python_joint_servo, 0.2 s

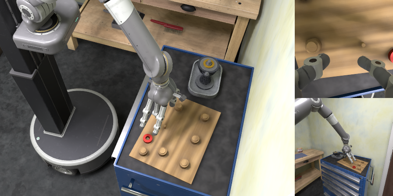R joints 13 41 -8 97 3 39 74, 653 -200 87, 18 -2 -98, -40 -91 -5, 48, tips 0 -37 176, 30 118 163, 0 35 178, -30 124 157. Torso joints 925. Base. Camera 739 -867 1210, -13 52 -84, 97 25 0
arm.servo_j([0.235, 0.708, -0.142, 1.686, 0.057, 0.684, 1.294])
arm.gripper.move(0.048)
arm.move_thumb(0.000, -0.037, 0.176)
arm.move_index(0.030, 0.118, 0.163)
arm.move_middle(0.000, 0.035, 0.178)
arm.move_ring(-0.030, 0.124, 0.157)
torso.move(0.925)
base.move(0.000, 0.000, 0.000)

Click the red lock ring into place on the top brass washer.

arm.servo_j([0.296, 0.755, -0.159, 1.616, -0.008, 0.794, 1.306])
arm.move_index(0.030, 0.121, 0.159)
arm.move_middle(0.000, 0.034, 0.178)
arm.move_ring(-0.030, 0.124, 0.158)
